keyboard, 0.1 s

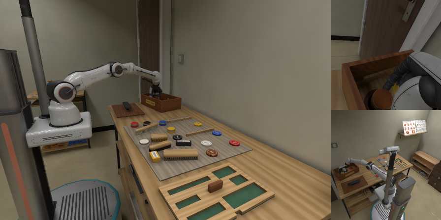R -135 387 1622, -27 96 7, 24 0 97, 28, tips 22 32 177, 21 99 178, 9 64 88, -15 61 80, -31 59 72. Base. Camera 440, 0 29 96, 100 -1 0

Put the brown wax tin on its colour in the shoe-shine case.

> x15
